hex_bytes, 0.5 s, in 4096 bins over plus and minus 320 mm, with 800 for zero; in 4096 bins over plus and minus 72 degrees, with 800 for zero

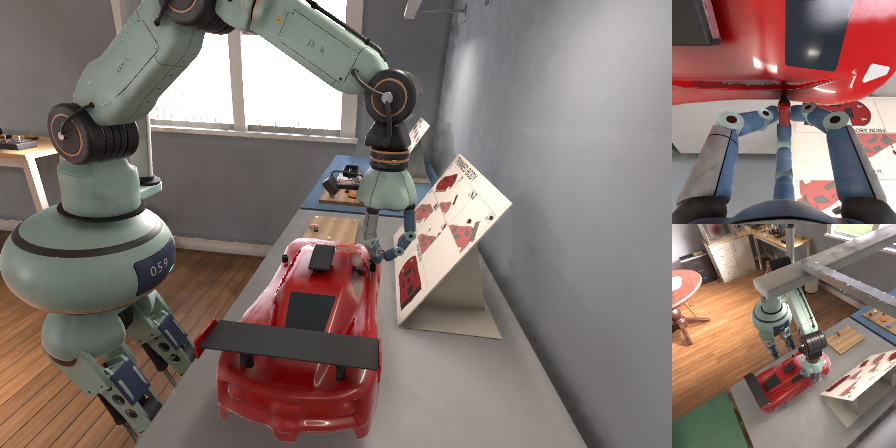R 89 269 523, 2 100 0, 61 -1 79, 9, tips 0 -13 145, 12 7 145, -10 6 144. Base. Camera 432, 2 38 92, 100 -4 0

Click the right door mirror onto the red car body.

800805817800800800E90800800800800800800800800800800800800
